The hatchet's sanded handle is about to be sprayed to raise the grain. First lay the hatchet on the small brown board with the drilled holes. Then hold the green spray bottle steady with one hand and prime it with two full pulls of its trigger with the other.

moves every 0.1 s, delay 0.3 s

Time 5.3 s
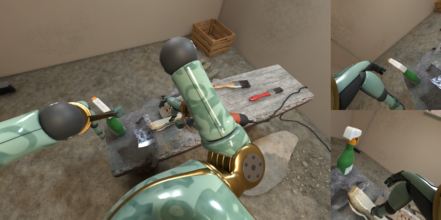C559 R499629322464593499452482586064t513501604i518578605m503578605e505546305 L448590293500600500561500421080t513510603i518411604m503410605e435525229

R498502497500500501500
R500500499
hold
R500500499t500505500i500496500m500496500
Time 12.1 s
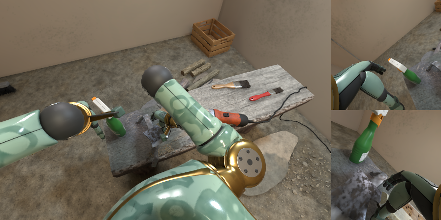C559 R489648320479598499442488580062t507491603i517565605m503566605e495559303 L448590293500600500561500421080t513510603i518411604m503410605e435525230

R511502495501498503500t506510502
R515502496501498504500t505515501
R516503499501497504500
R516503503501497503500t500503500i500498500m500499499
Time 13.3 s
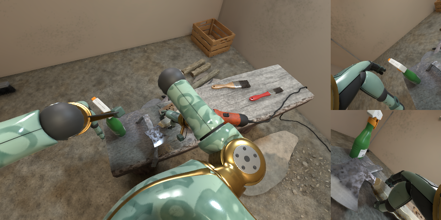C559 R499650322470595501438480576044t513511605i518568606m503569605e503568311 L448590293500600500561500421080t513510603i518411604m503410605e435525230

R502500499m500502500
R504500500
R504501501501500501500
R504501502501499501500
hold
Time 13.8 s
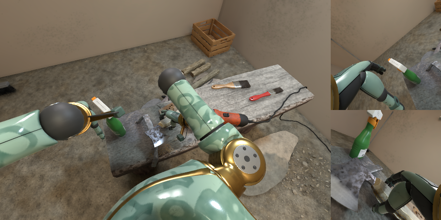C559 R500650322470595501438480576053t513506605i518572605m503572605e504568311 L448590293500600500561500421080t513510603i518411604m503410605e435525230

R501500500
hold
hold
Rt501505500i500494500m500494500
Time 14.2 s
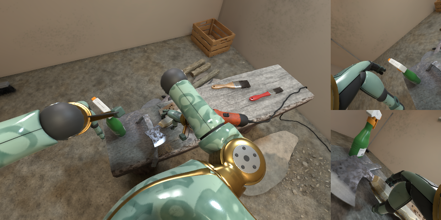C559 R501651323469595501437479575054t513506605i518573605m503573605e505570312 L448590293500600500561500421080t513510603i518411604m503410605e435525230

Rt502518500i500485501m500486501
Rt502524500i501483499m500483498
Rt502522500i501480496m500481494
Rt502525498i501480496m501481493
Rt502533494i500480495m501481493
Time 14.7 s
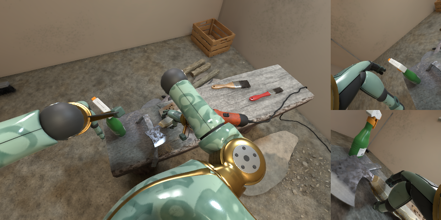C559 R502651323469595501437479575040t514513605i518566606m503566606e505570312 L448590293500600500561500421080t513510603i518411604m503410605e435525230

Rt500533495i499480494m501482492
Rt499534495i498480494m500482492
hold
Ri497482495
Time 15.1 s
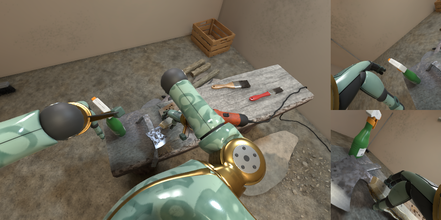C559 R502651323469595501437479575039t514509607i521561606m504561605e505570312 L448590293500600500561500421080t513510603i518411604m503410605e435525230

hold
hold
R500496500501500500500
R499490503501500499500
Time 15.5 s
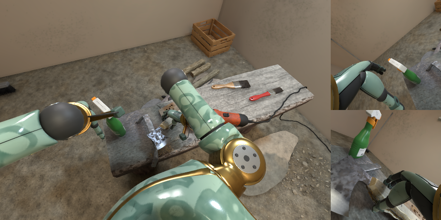C559 R501651323469595501437479575039t512507607i522558605m504559604e505569312 L448590293500600500561500421080t513510603i518411604m503410605e435525230

R500483508501501497500
R503478515501502496500
R508479525499504494500
R512485535497506493500
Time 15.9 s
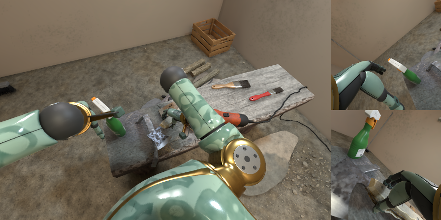C559 R501648324471596502437479575039t510506607i521557605m504559604e505568311 L448590293500600500561500421080t513510603i518411604m503410605e435525229

R513494539496508492500
R514502539496509491500
R512509534497509492500
R509513527497508493500e500516504
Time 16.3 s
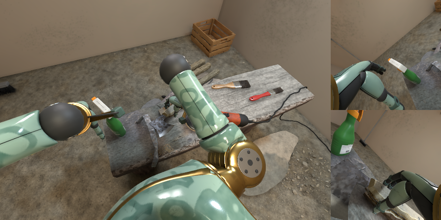C559 R506642337480598500441487580039t509506607i521557605m504559604e505557310 L448590293500600500561500421080t513510603i518411604m503410605e435525229

R506514518498506494500e499516503
R503512511499505495500
R501507504
hold
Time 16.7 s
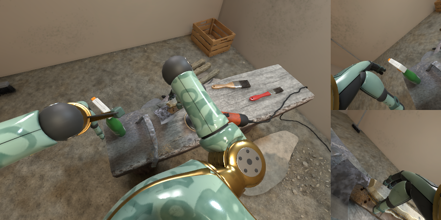C559 R511647351491600496450499587039t509506607i521557605m504559604e506559311 L448590293500600500561500421080t513510603i518411604m503410605e435525229

R500498499500500500500
hold
hold
R500504499498502501500
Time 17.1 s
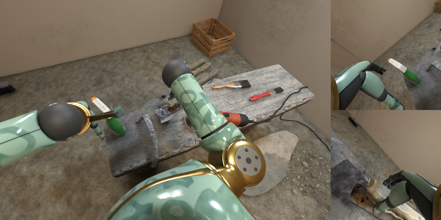C559 R511650353494600496453501588039t509506607i521557605m504559604e506563311 L448590292500600500561500421080t513510603i518411604m503410605e435525229

R500510499496503503500
R500510498497503502500
R500506498
R500502499499500500500
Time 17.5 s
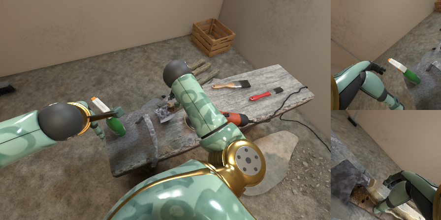C559 R511651353493600494455502589039t509506607i521557605m504559604e507563312 L448590293500600500561500421080t513510603i518411604m503410605e435525229

hold
hold
hold
R500499498501500499500t501519500i499492498m500492497 L500504499503497499500
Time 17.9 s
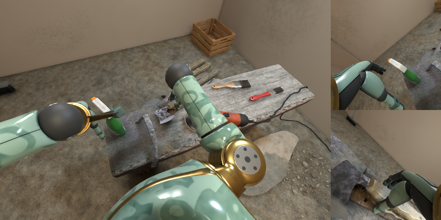C559 R511654353491599491456504590039t509506607i521557605m504559604e508566313 L448590293500600500561500421080t513510603i518411604m503410605e435525229

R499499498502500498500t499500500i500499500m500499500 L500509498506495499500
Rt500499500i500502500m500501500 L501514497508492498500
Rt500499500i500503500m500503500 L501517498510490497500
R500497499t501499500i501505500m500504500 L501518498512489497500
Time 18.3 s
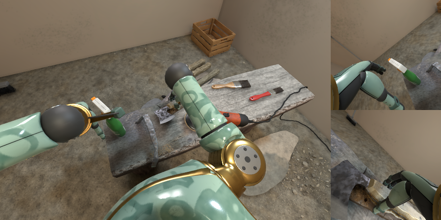C559 R511654353492599492457504590040t509505607i521557605m504559604e508566313 L448591293501600503563502423080t513510603i518411604m503410605e435525229

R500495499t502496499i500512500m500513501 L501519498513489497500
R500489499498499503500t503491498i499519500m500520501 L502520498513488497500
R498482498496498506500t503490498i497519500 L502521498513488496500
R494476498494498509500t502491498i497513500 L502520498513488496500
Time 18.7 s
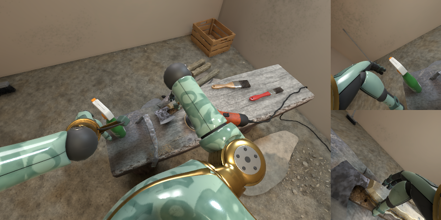C559 R511654353493600493456503590046t509502606i522561605m504562604e507566313 L449599293503598519574511434080t513510603i518411604m503410605e438525232

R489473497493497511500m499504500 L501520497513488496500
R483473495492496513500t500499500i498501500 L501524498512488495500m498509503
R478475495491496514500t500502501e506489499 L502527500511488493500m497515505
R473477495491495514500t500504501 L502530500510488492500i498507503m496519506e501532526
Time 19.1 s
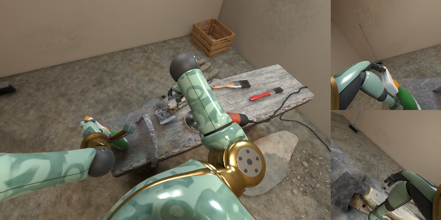C559 R509645353483598486454505588076t512492604i519582606m504581605e510560314 L449606294501592540585520451080t513510603i518410604m506400602e442529240

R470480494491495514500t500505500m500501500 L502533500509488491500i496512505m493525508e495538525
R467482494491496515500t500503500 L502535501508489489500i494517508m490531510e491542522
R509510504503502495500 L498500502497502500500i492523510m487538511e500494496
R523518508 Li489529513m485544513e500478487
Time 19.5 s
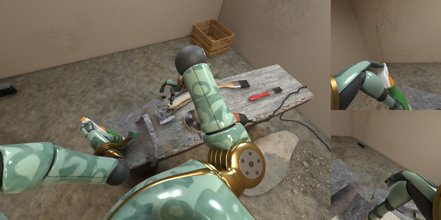C559 R497634351465589472446505584075t512494605i518582606m503581605e512554315 L448612295493580560592529473080t513511603i524397597m514388596e445538252

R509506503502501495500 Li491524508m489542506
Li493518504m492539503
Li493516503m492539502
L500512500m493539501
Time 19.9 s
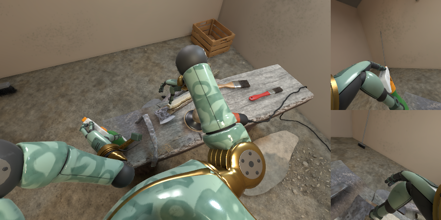C559 R498635351466590473447505585073t512497604i518582606m503582605e513554314 L448609295487576563590536475080t513511603i520410604m509400602e448540253

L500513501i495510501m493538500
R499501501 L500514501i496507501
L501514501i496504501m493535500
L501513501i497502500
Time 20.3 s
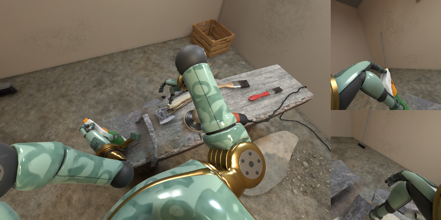C559 R498635352466590473447505585073t512497604i518582606m503582605e512554315 L447608295487576564590536476080t513510603i517419606m506407604e447539253

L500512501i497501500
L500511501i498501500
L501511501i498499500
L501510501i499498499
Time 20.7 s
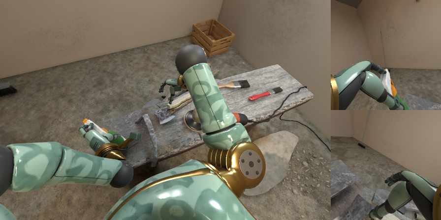C559 R499635351466590473447505585073t512497604i518582606m503582605e513554314 L447607295487576563590536475080t513510603i515418606m504408604e447539253

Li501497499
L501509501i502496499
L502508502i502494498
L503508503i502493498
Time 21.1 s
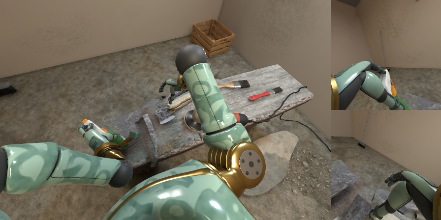C559 R499635351466590473447505585073t512497604i518582606m503582605e513554314 L447607295487577562590535475080t513510603i514418606m503408604e447538252

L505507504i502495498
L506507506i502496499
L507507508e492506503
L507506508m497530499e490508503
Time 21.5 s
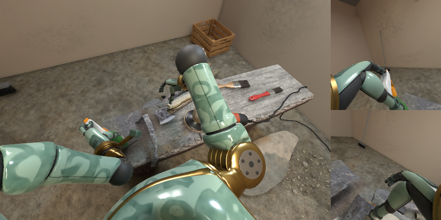C559 R499635351466590473447505585073t512497604i518582606m503582605e513554314 L448606296488577562590534475080t513510603i516414605m503411605e447537251

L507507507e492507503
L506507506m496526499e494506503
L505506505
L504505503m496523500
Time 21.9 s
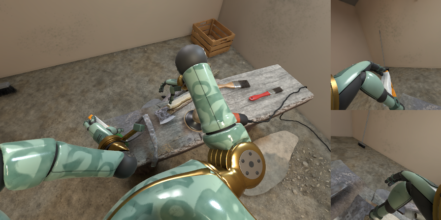C559 R499635351466590473447506585073t512497604i518582606m503582605e513554314 L451605299489578562591534474080t513511603i518411604m503415606e446538251

L504504501m497522500
L503501500498500495500m497520500
L501498500m498517500
L500500499m498513499
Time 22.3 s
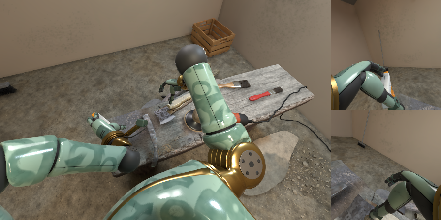C559 R499635351466590473447506585073t512497604i518582606m503582605e513553313 L453604301490578562591533474080t513511603i518411604m501417606e447539251

Lm499506500
Lm499501500
R500500499 Lm499497500
Lm500494500
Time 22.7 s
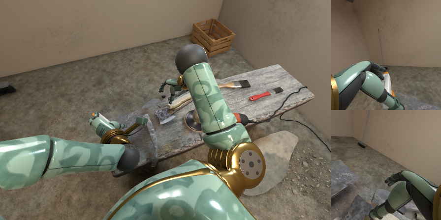C559 R499635350467590473447506585073t512497604i518582606m503582605e514553313 L453603302492579561592530473078t513511603i518411604m499428607e446538250

Lm500492500
Lm500491500
Lm501491499
Lm501492499
Lm504494499
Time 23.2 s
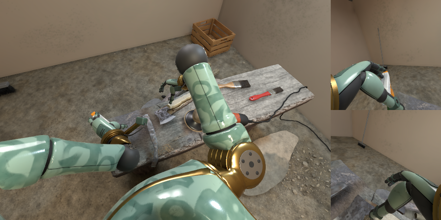C559 R499635350466590473447506585073t512497604i518582606m503582605e514553313 L454603301493579561592529473080t513511603i518411604m499420607e446538250

R498499498500500501500 L501498496
R491496495498498504500 L501495489502497499500
R484492491495497507500 L500497482504494498500
R477489488493496510500 L498507476505491497500
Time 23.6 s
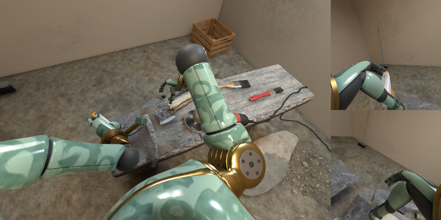C559 R499635350466590473447506585073t512497604i518582606m503582605e514553313 L454604301493580560592528473080t513511603i518411604m502411606e446538250

R471487486492495512500 L496518474506489496500
R468486484491494513500 L497525478508487495500
R466485482490494514500 L500528486508486494500
R466486482490494515500 L502529493508486494500e506535518
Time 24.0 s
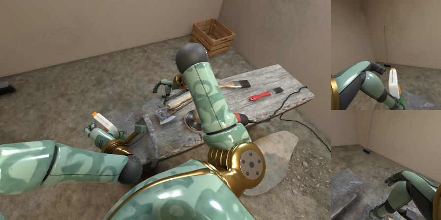C559 R491631346457583464442506581073t512497604i518582606m503582605e514552312 L453605293489576564595526485080t513511603i518411604m503410605e447538250

R466486481490494515500 L503528498508486494500e500541516
R465487480490494515500 L503527500508486494500e496544512
R465488480490494515500 L503527500509486495500e494545508
R466488479490494515500 L502527500509486495500e496543505
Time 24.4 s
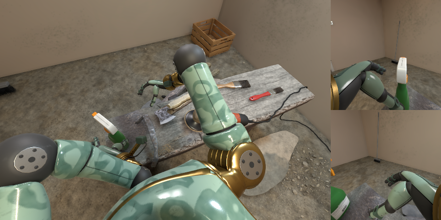C559 R475624338446566448434504575073t512497604i518582606m503582605e512553312 L453617288481569570598518508080t513511603i518411604m503410605e451550258

R467489478490494514500 L502525500508487495500e500536501
R471492478491495513500 L502522499507489495500e501530499
R476495479493496511500 L501518499506490495500e498527497
R481497482495497508500 L500514499505492496500
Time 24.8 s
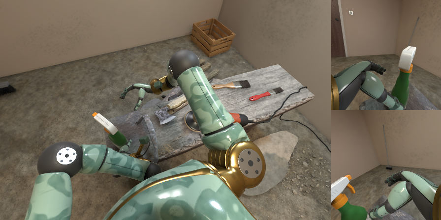C559 R460618329439544434427499568073t512497604i518582606m503582605e510557312 L454629289471561574595508531080t513511603i518411604m503410605e450570261

R487499487496497506500 L500510499503495498500
R494500493 L501505499502498499500
R499500497
hold
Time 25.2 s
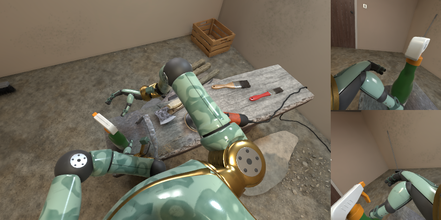C559 R450615321438528427423495563073t512497604i518582606m503582605e507561312 L454636289464557574590499544080t513511603i518411604m503410605e450581261

hold
L496506507t500491501i500506501m500506500
L492513516501499501500i500510501m500511500e498511497
L490516519502498501500t500492501i500506501e499515496
L489515518t500496500i500504500m500504500e501513497
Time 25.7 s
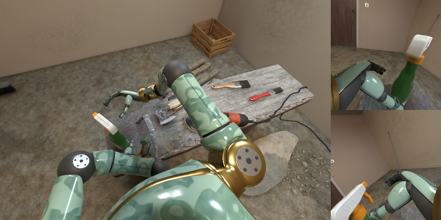C559 R449615320438526426422494563073t512497604i518582606m503582605e506563312 L454637289463556574589498545080t513511603i518411604m503410605e450582261

L491512515501499500500t500496501e502512497
L494509511501499501500t500489501i500506501m500501500e502512496
L497504505t500497500i501500500m500501500e502506498
L499501501t500493500i500503500m500503500
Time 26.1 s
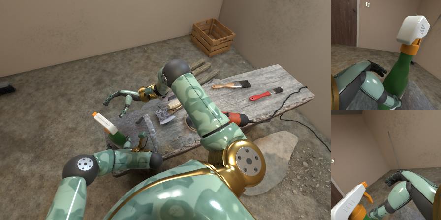C559 R449615320438526426422494563073t512497604i518582606m503582605e506563312 L450643297461554574588499547069t513502604i518419606m503420605e451587259

Lt500505499i500498499m500501500
hold
hold
hold
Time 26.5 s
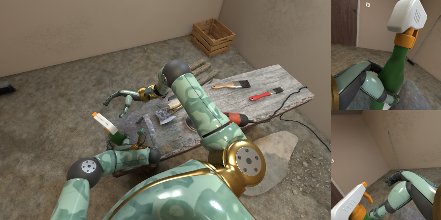C559 R449615320438526426422494563073t512497604i518582606m503582605e506563312 L448645301460554574588499548060t513495605i518423606m503421605e452590258

L500500498
hold
L500499498
hold
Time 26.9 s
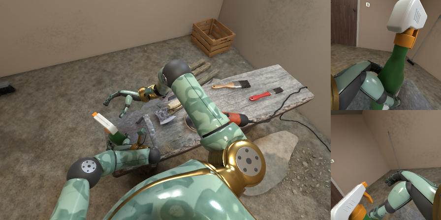C559 R449615320438526426422494563073t512497604i518582606m503582605e506563312 L448645301460554574588499548065t513499604i518421605m503422605e452590258

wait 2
Lt500494500i500506500m500505500
hold
Lt500494500i500506500
Lt500494500i500506500m500505500
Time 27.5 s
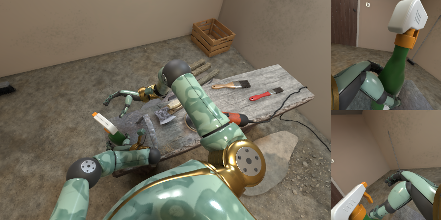C559 R449615320438526426422494563073t512497604i518582606m503582605e506563312 L448645300460554574588499548065t513499604i518421605m503422605e451590259

Lt500495500i500506500m500505500
Lt500500501i500501500m500505500
Lm500505500
L500500499t500490500i500506500m500502499
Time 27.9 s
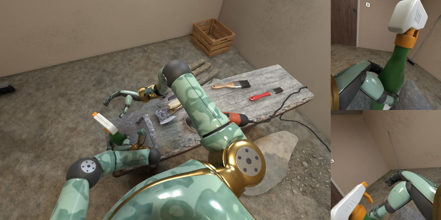C559 R449615320438526426422494563073t512497604i518582606m503582605e506563312 L448645300460554574588499548054t513494604i518427605m503427606e451590259

Lt501479498i500513500m500505499
Lt502471494i500517498m500507498
Lt501474495m500508498
Li499518498m500509498
hold
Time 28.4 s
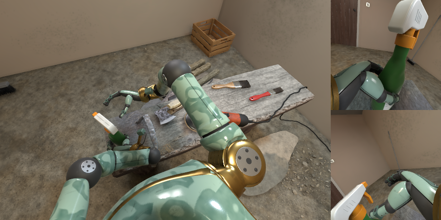C559 R449615320438526426422494563073t512497604i518582606m503582605e506563312 L448645300460553574588499548050t513492605i518428605m503430605e451590259

hold
L497496502
R499500498 L495492506
R497501494 L492494509501500500500
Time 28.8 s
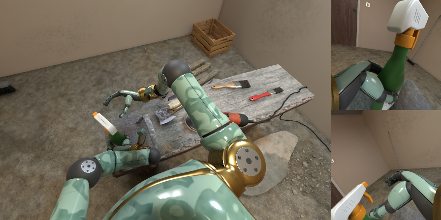C559 R449615320438526426422494563073t512497604i518582606m503582605e506563312 L448645300460553575588499548048t513491605i518429605m503430605e451590259

R494502489 L490498511t505476496
R490503485500499500500 L492501508
R487505483 L496503503
R487506482 L498503500
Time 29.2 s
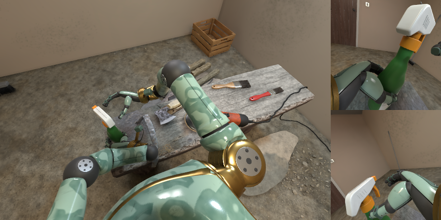C559 R448616319438526426422495563073t512497604i518582606m503582605e506563311 L446644303460554575588499548048t510491604i517429605m503430605e451589258

R488505483
R491504487
R493503490
hold
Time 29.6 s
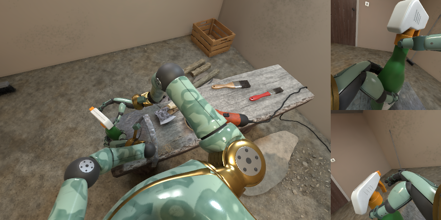C559 R442618312439526425422495562073t512497604i518582606m503582605e502563309 L444645306460553575588499548048t512491605i517429605m503431605e451590259

hold
hold
R501499498t500505500i500496500m500495500
R501499497
